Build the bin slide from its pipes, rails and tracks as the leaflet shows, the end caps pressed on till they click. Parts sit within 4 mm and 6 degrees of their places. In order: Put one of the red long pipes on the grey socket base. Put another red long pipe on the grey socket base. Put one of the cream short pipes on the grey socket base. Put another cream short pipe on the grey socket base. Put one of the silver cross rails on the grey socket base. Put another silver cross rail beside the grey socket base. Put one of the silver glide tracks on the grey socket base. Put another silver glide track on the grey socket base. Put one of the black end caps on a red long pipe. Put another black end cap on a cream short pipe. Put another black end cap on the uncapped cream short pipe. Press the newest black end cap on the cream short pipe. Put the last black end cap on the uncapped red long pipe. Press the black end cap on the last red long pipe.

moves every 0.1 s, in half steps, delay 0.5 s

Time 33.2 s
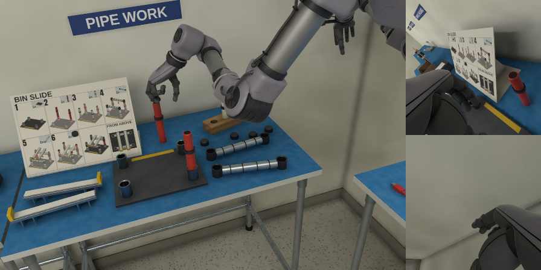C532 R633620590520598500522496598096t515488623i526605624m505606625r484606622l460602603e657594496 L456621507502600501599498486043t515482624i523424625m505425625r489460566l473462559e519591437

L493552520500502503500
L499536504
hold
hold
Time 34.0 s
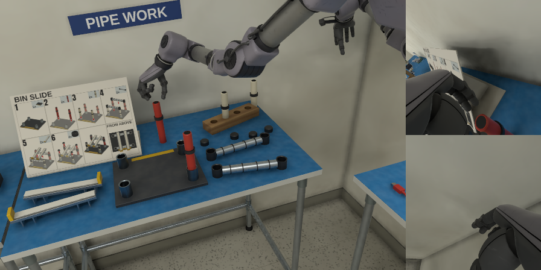C532 R633620590520598500522496598096t515488623i526605624m505606625r484606622l460602603e657594496 L444632531500600500598500479043t515482624i523424625m505424625r489460566l473462559e521580463

L500548500t500496500i500505500m500505500
L501552498
L500540500t500496500i500505500m500505500
L500524500t500497500i500505500m500505500
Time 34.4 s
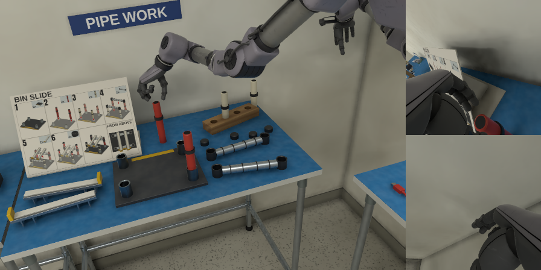C532 R633620590520598500522496598096t515488623i526605624m505606625r484606622l460602603e657594496 L444632531500600500598500479043t515482624i523424625m505424625r489460566l473462559e521580463

Lt500497500i500505500m500505500
Lt500497500i500505500m500505500
Lt500497500i500505500m500505500
Lt500497500i500505500m500505500
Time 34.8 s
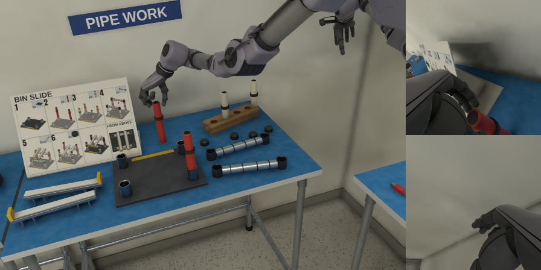C532 R633620590520598500522496598096t515488623i526605624m505606625r484606622l460602603e657594496 L444641531500600500598500479035t515479624i523429625m505429625r489460566l473462559e522579466

Lt500496500i500505500m500505500
Lt500499500i500501500m500501500
Lt500491498i500504498m500503498r500500499l500500499
L500496500t501483495i499507497m500506496r500500497l500500497
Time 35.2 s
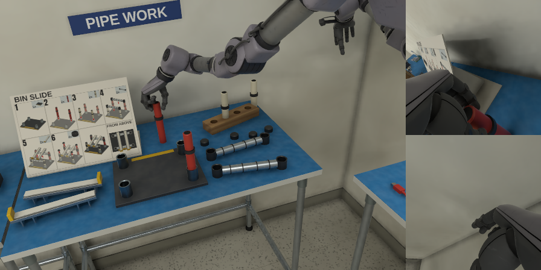C532 R633620590520598500522496598096t515488623i526605624m505606625r484606622l460602603e657594496 L444642531500600500598500479026t515476624i522435625m505435625r489460566l473462559e522579466

L500474497t502478494i499510497m500509496
L497450490500498500500t502480494i499510497r500500497
L489438467500492500500t502480494i499511496m500510496r500500497l500500498
L482436443500484500500m500511496l500500498
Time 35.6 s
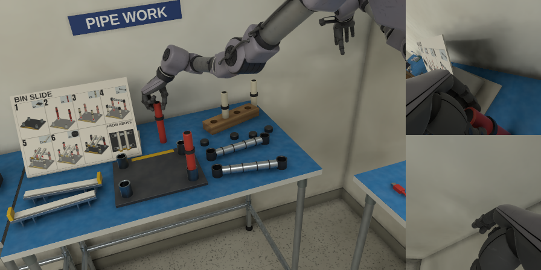C532 R633620590520598500522496598096t515488623i526605624m505606625r484606622l460602603e657594496 L444642531500600500598500479023t515475624i522438626m505437625r489460566l473462559e522579466

L477450419500480500500r500500497l500500498
L475468408500478500500i499511497m500510496r500499497l500499498
L474478402498476499500
L473478404498474499500r500499497l500499498
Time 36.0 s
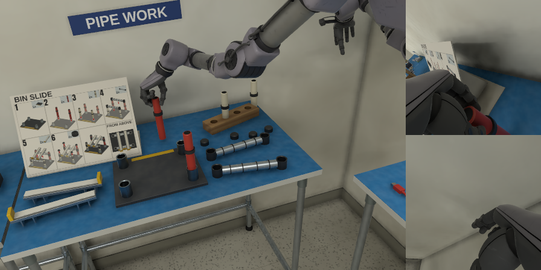C532 R633620590520598500522496598096t515488623i526605624m505606625r484606622l460602603e657594496 L443634528500600500598500481020t515473624i522438625m505437625r489460562l473462556e521581461

L473478404500474500500
L473480401500476500500
L473480401498476499500r500499499l500499499
L472478403498476499500
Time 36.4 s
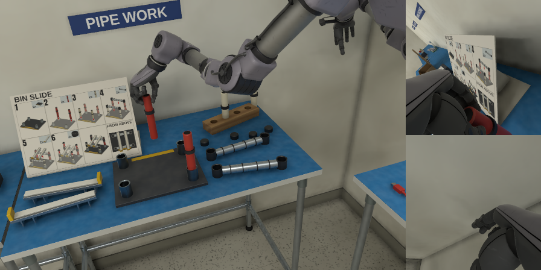C532 R633620590520598499522496598096t515488623i526605624m505606625r484606622l460602603e657594496 L438626509500600500600500497020t515473624i522438625m505438625r488459558l473461553e515585445

L473478404500476500500
L474480402500476500500
L473480401498474499500
L473482404498474499500
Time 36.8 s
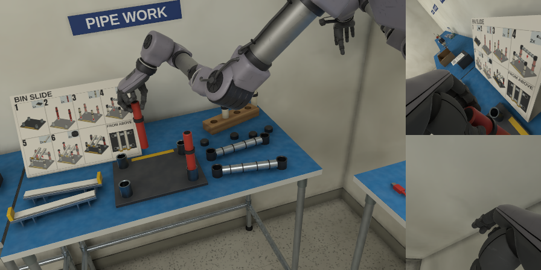C532 R633620590520598499522496598096t515488623i526605624m505606625r484606622l460602603e657594496 L432622488500600500599500516020t515473624i522438625m505438625r488458556l472461552e507583427

L476502411500478500500
L481526424500482500500
L488542452501488498500
L496542482
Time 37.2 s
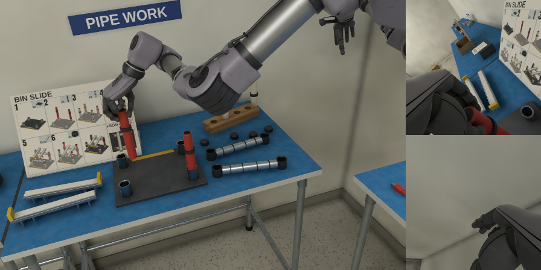C532 R633620590520598499522496598096t515488623i526605624m505606625r484606622l460602603e657594496 L427617468500600500594500534020t515473624i522438625m505438625r488458556l472460551e497572407

L500528497
L500508500497500500500
hold
hold
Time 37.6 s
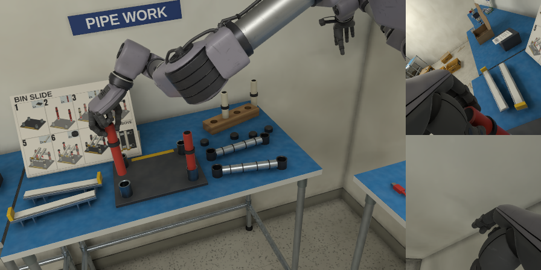C532 R633621590520598499522496598096t515488623i526605624m505606625r484606622l460602603e657594496 L422622452500600501589500546020t515473624i522438625m505438625r488458556l472460551e493561396

L502508501502500501500
L503518502
L503522502
L502524501
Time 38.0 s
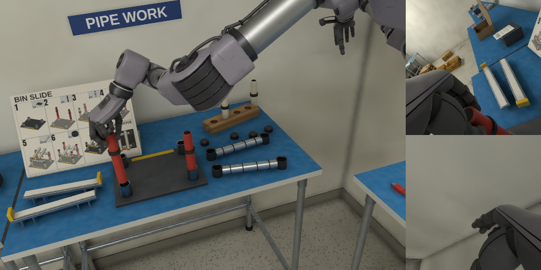C532 R633620590520598500522496598096t515488623i526605624m505606625r484606622l460602603e657594496 L422625452500600500589500547020t515473624i522438625m505438625r488458556l472460551e495565398

L500540500
L500554500
L502550501
L500534500499500502500
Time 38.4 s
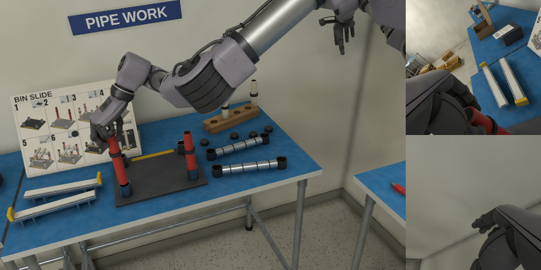C532 R633620590520598500522496598096t515488623i526605624m505606625r484606622l460602603e657594496 L423628452500600501589500546020t515473624i522438625m505438625r488458556l472460551e496568399

L498518499
L500506500
hold
hold
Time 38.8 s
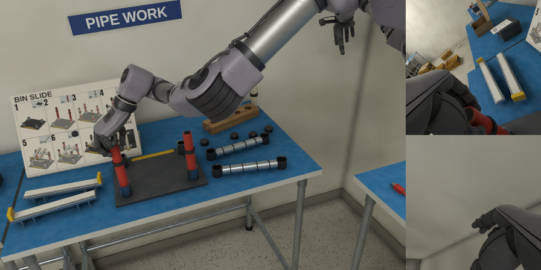C532 R633620590520598500522496598096t515488623i526605624m505606625r484606622l460602603e657594496 L423638452500600500589500547020t515473624i522438625m505438625r488458556l472460551e501576403

L501502498t502485496i499508497m500507497
L501500498t501495499i500503499m500503499
Lt500501500i500499500m500499500
L501496498
L501476498i500499500m500499500
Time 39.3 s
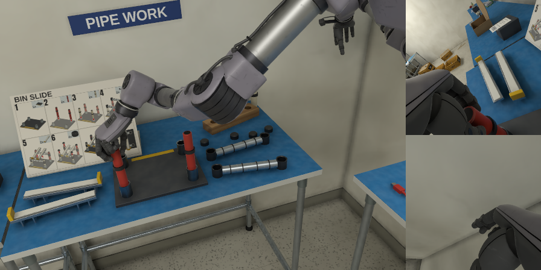C532 R633620590520598500522496598096t515488623i526605624m505606625r484606622l460602603e657594496 L422640452499600500588501547021t515474624i522438625m505438625r488458556l472460551e502577405

L500452500t500500499i500499500m500499500
L503430507t500502500i500497500m500497500
L513424517500502500500t500507500i501492500m500492500r500501503l500501502
L532440541501508498500t500509501i501489500m500489500r500501505l500501504
L552464565501514498500t500506501i501491500r500501505l500501504
L566488580500516497500t500502500r500501506l500501505
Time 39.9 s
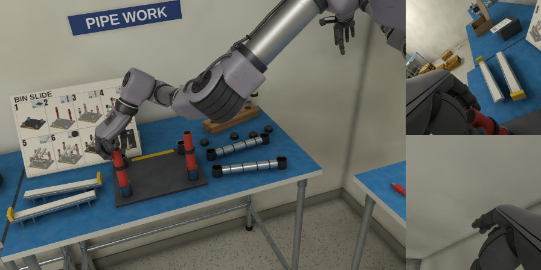C532 R633620590520598500522496598096t515488623i526605624m505606625r484606622l460602603e657594496 L423635452499600500588501547024t515475624i522436626m505436625r488458556l472460551e500574402

L568500584498514499500t500499500r500501505l500501504
L568504586500516500500r500501504l500501503
L566508582500516500500
L566508580500516500500r500500501l500500501
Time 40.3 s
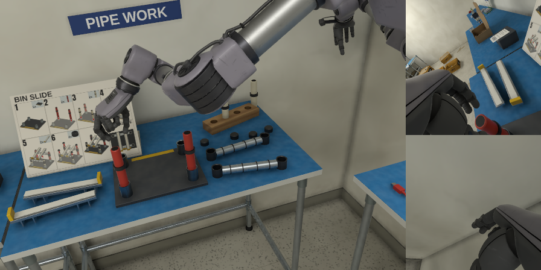C532 R633620590520598500522496598096t515488623i526605624m505606625r484606622l460602603e657594496 L429622460499600501591501542042t515483624i523426626m505426625r488459560l473461555e497569400

L566506582500516500500
L566506582500516500500
L566506582501516498500
L566508582501514498500
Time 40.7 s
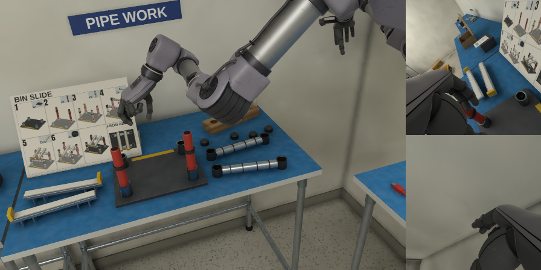C532 R633620590520598500522496598096t515488623i526605624m505606625r484606622l460602603e657594496 L444623478499600500595501531043t515482624i523424626m505424625r489460565l473462559e508585413

L568508584500516500500
L568506584500516500500
L566506582500516500500
L566506582500516500500
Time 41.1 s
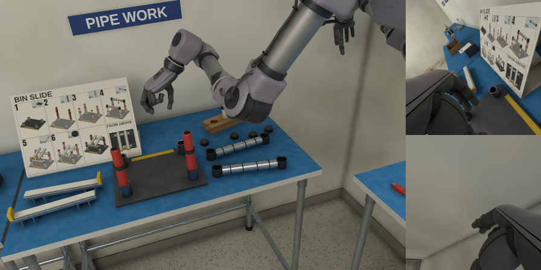C532 R633620590520598500522496597096t515488623i526605624m505606625r484606622l460602603e657594496 L458624495500600500598500519043t515482624i523424626m505424625r489460566l473462559e522594430

L566506582500516500500
L568506584501516498500
L566506582501516498500
L566506580502516501500
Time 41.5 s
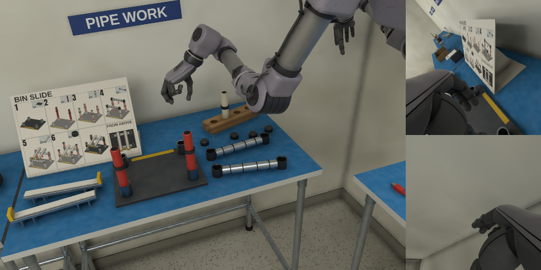C532 R633620590520598500522496598096t515488623i526605624m505606625r484606622l460602603e657594496 L473625513500600500600500508043t515482624i523424626m505424625r489460566l473462559e537597446

L566506582502514501500
L568506584501516498500
L565510581501516498500
L557528571500514500500
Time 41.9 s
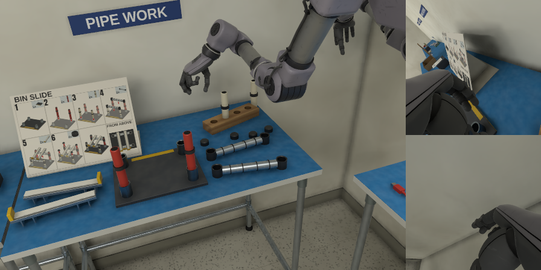C532 R633620590520598500522496597096t515488623i526605624m505606625r484606622l460602603e657594496 L487626531500600500600500496043t515482624i523424626m505424625r489460566l473462559e549595459

L548546557500510500500
L530554534502506501500
L512550514
L503532502501502498500
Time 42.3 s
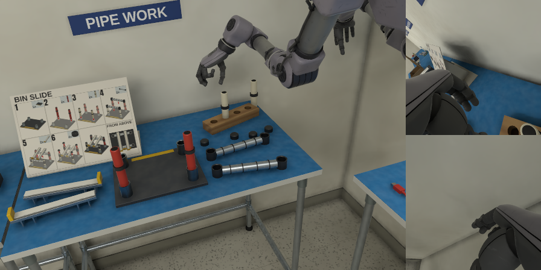C532 R633620590520598500522496597096t515488623i526605624m505606625r484606622l460602603e657594496 L502628549500600500599500484043t515482624i523424626m505424625r489460566l473462559e559589470

hold
hold
hold
L498524499t500498500i500502500m500502500
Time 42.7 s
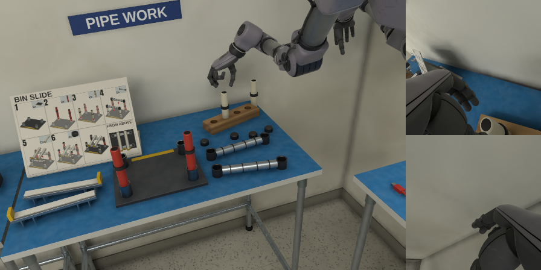C532 R633620590520598500522496598096t515488623i526605624m505606625r484606622l460602603e657594496 L509638557499600500598500479043t515482624i523424626m505424625r489460566l473462559e562586475

L497548498t500495500i499506500m500505500
L500552497t500495500m500505500
L501540498t500495500i499506500m500505500
L500522500t500496500i499506500m500505500
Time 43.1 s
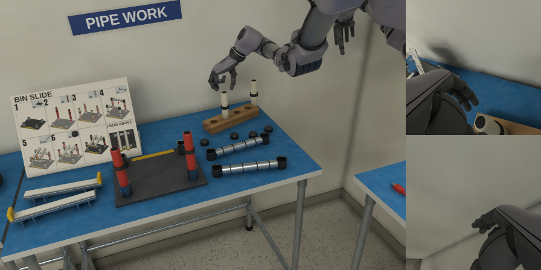C532 R633620590520598500522496598096t515488623i526605624m505606625r484606622l460602603e657594496 L509639557500600500598500479043t515482624i523424626m505424625r489460566l473462559e561586475

Lt500496500i499506500m500505500
Lt500495500i499506500m500505500
Lt500495500i499507500m500505500
Lt500500499i500502500m500505500
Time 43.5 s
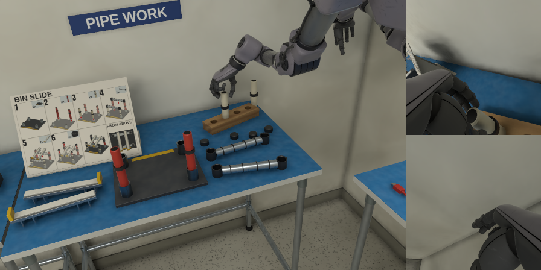C532 R633620590520598500522496598096t515488623i526605624m505606625r484606622l460602603e657594496 L509649557500600500598500479032t515477625i522430626m505429625r489460566l473462559e560585476

Lt500498499i500504499m500501499
Lt501489497i499507498m500503498r500500499l500500499
Lt502480495i499509497m500506497r500500497l500500497
L500496500t502478494i499511496m500508497
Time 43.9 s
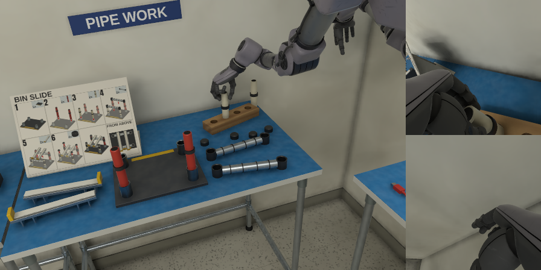C532 R633620590520598500522496598096t515488623i526605624m505606625r484606622l460602603e657594496 L509650557500600500598500479023t515474625i522436626m505435626r489460566l473462559e560585476

L500478500r500500497
L500456500i499512496m500509497r500500497l500500498
L499442502l500500498
L496438499t503479493m500509496r500500497l500500498
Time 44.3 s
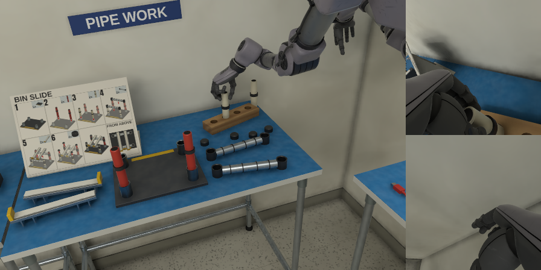C532 R633620590520598500522496598096t515488623i526605624m505606625r484606622l460602603e657594496 L509650557500600500598500479021t515473624i522437626m505437625r489460565l473462558e560585476

L478434486t503478493i499512496r500499497l500499498
L458434470500502500500l500499498
L434454455500504500500r500499498l500499498
L421476445499504502500
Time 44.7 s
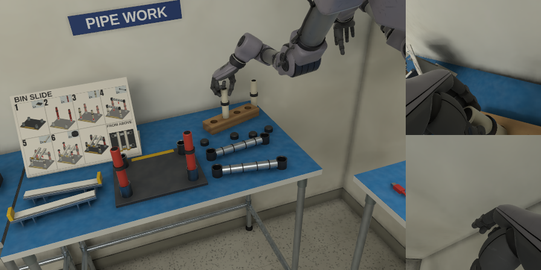C532 R633620590520598500522496598096t515488623i526605624m505606625r484606622l460602603e657594496 L509642557500600500598500479020t514473624i522437626m505437625r489460561l473462555e561586475

L416490442499504502500r500499498l500499498
L412492441500504500500
L412494441500504500500
L412494441500504500500
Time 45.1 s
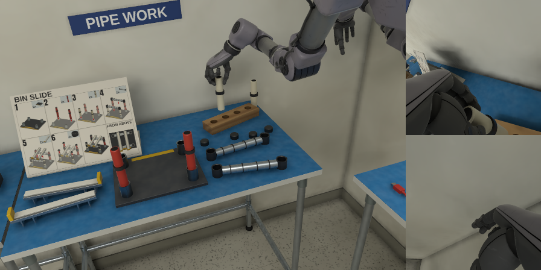C532 R633620590520598500522496598096t515488623i526605624m505606625r484606622l460602603e657594496 L500629551500600501597500477020t515472624i522437626m505437625r488459558l473461553e557589470

L413494440500504500500
L411492438500504500500
L413492440500504500500
L416492442500504500500
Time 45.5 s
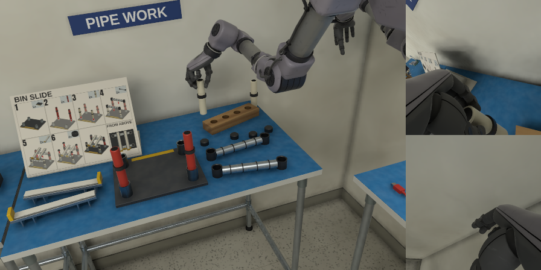C532 R633620590520598500522496598096t515488623i526605624m505606625r484606622l460602603e657594496 L482628539500600500597500474020t515472624i522437626m505437625r488458556l472460551e544593461

L413494440499504502500
L413494440499504502500
L411494438500506500500
L413492442
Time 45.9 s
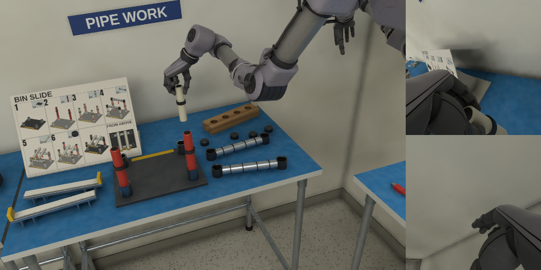C532 R633620590520598500522496598096t515488623i526605624m505606625r484606622l460602603e657594496 L463626526500600501596500471020t515472624i522437626m505437625r488458556l472460551e529592450

L415492441500504500500
L415492441500504500500
L413492440502504501500
L413498442502504501500
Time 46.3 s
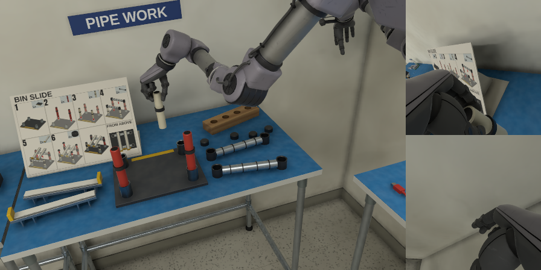C532 R633620590520598500522496598096t515488623i526605624m505606625r484606622l460602603e657594496 L444625513500600500595500468020t515472624i522437626m505437625r488458556l472460551e515588438

L423516447499504502500
L437536457
L463550473500502500500
L485548489
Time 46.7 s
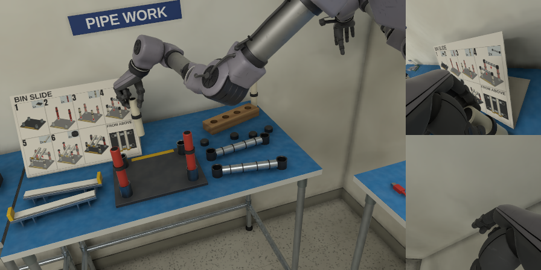C532 R633620590520598500522496598096t515488623i526605624m505606625r484606622l460602603e657594496 L426624500501600500594500465020t515472624i522437626m505437625r488458556l472460551e504580430

L498528499
hold
hold
L502510501499500502500
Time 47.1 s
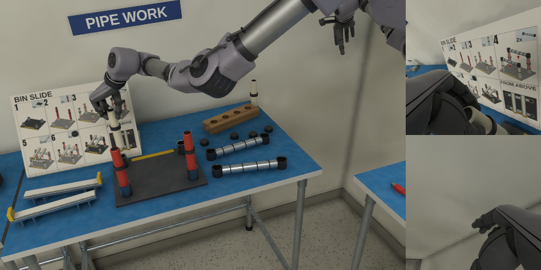C532 R633620590520598500522496598096t515488623i526605624m505606625r484606622l460602603e657594496 L412630491501600500593499463020t515472624i522437626m505437625r488458556l472460551e500575432

L503520502
L503522502
L500522500
L498538499
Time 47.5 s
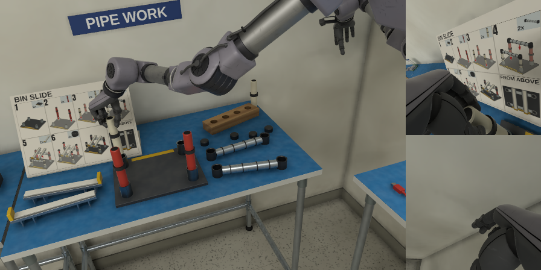C532 R633620590520598500522496598096t515488623i526605624m505606625r484606622l460602603e657594496 L412634491501600500593500462020t515472624i522437626m505437625r488458556l472460551e500575434

L500556500
L502550501
L500534503
L498518499
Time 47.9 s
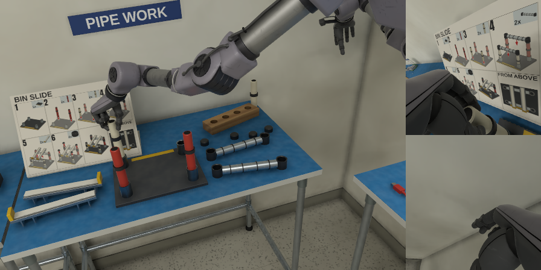C532 R633620590520598500522496598096t515488623i526605624m505606625r484606622l460602603e657594496 L412638491500600500593500462020t515472624i522437626m505437625r488458556l472460551e502576436

hold
L501506498498500499500
hold
L503504500
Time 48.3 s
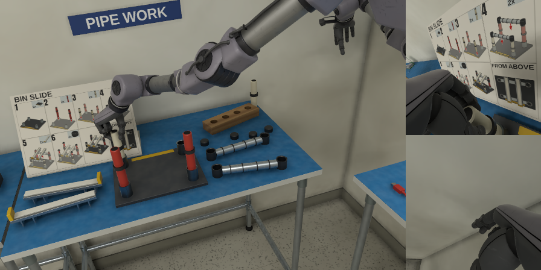C532 R633620590520598500522496598096t515488623i526605624m505606625r484606622l460602603e657594496 L412648491500600500593500462020t515472624i522437626m505437625r488458556l472460551e503574445

Lt504477493m500508497r500499500
hold
Lt503483495i499509497m500506498
Lt501494499i500503499m500502499
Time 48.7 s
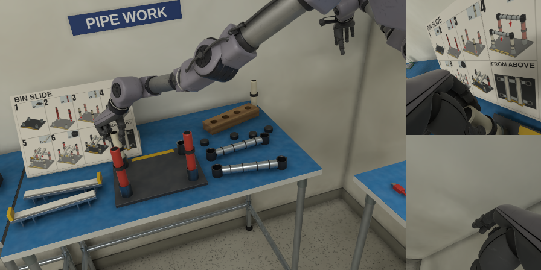C532 R633620590520598500522496598096t515488623i526605624m505606625r484606622l460602603e657594496 L412649491501600499593499462020t515473624i522438625m505438624r488458556l472460551e503573447

L501502498t499500500i500499500m500499500r500501500
Lt499501500
L501496498i500499500m500499500
L500476500t500501500i500499500m500499500
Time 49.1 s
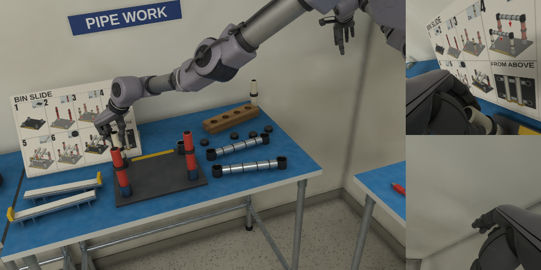C532 R633620590520598500522496598096t515488623i526605624m505606625r484606622l460602603e657594496 L412649491500600499593499462020t515473624i522438625m505437625r488457556l472460551e503573447

L502452501t500502500i500497500m500497500
L505430504t500506500i501492500m500493500r500501503l500501502
L516424512500504500500t500508500i501489500m500490501r500501505l500501504
L542436530500510500500t501506500r500502506l500501505
L566462548501516498500t501502500m500495500r500501506l500501505
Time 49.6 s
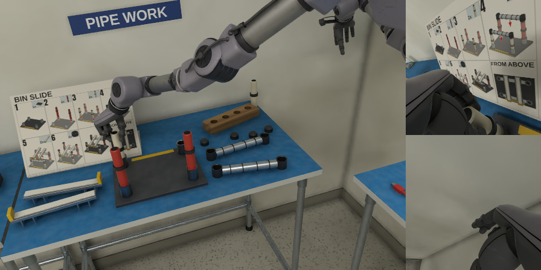C532 R633620590520598500522496598096t515488623i526605624m505606625r484606622l460602603e657594496 L412648491501600499593499462024t514475624i522436626m505435625r488458556l472460551e503574444

L584482558501520498500r500501505l500501504
L586494562501520498500l500501503
L588500563501520498500r500500502
L585500564500520500500l500500501
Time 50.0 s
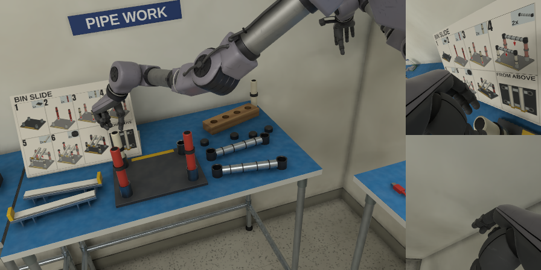C532 R633620590520598499522496598096t515488623i526605624m505606625r484606622l460602603e657594496 L414633493500600499592500460039t514481625i523427626m505427625r488459559l473461554e502578432

L588500563500522500500
L589502564501522498500
L588502563501520498500
L586500562498520499500
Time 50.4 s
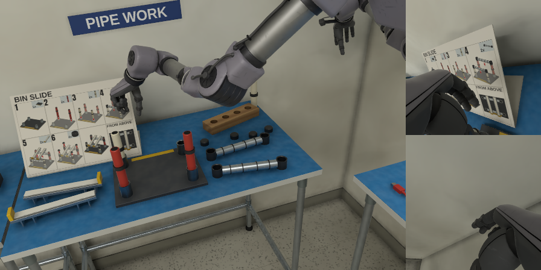C532 R633620590520598500522496598096t515488623i526605624m505606625r484606622l460602603e657594496 L432630505500600500586500448043t515482624i523424626m505424625r489460565l473462559e508584431

L586498565500520500500
L586500565500520500500
L584500561501520498500
L588500563501520498500
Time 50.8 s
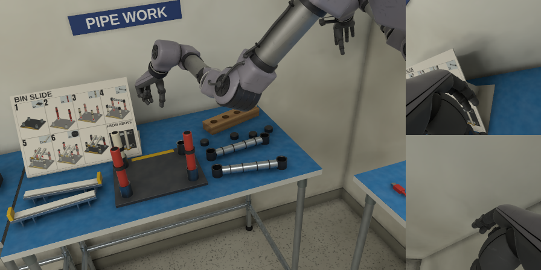C532 R633620590520598500522496598096t515488623i526605624m505606625r484606622l460602603e657594496 L451630518500600500577500436043t515482624i523424626m505424625r489460566l473462559e517590436

L588500563500520500500
L588500563500520500500
L588500563500520500500
L586500562500520500500
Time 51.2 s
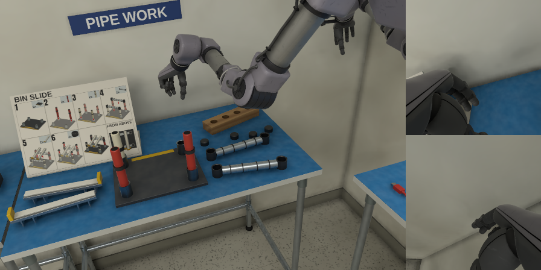C532 R633620590520598500522496597096t515488623i526605624m505606625r484606622l460602603e657594496 L467630530499600499568500426043t515482624i523424626m505424625r489460566l473462559e526593444

L586500562501522498500
L584500561501520498500
L588500563500520500500
L588500563500520500500
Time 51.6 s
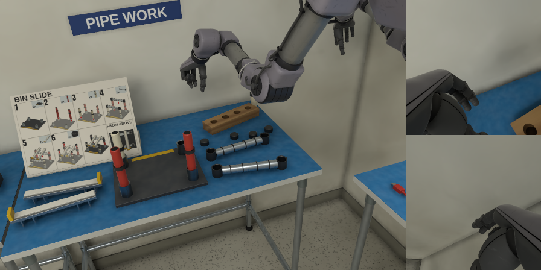C532 R633620590520598500522496597096t515488623i526605624m505606625r484606622l460602603e657594496 L488630545500600500554500416043t515482624i523424626m505424625r489460566l473462559e542594456

L586500562500520500500
L588500563501520498500
L588498563501520498500
L584504561500520500500
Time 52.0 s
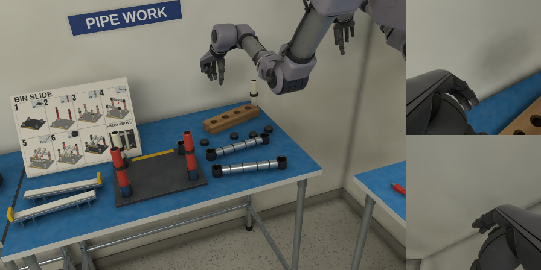C532 R633620590520598500522496598096t515488623i526605624m505606625r484606622l460602603e657594496 L507630559500600500541500409043t515482624i523424626m505424625r489460566l473462559e554592466

L576522555500518500500
L565542547500516500500
L540552527
L516550512503504500500
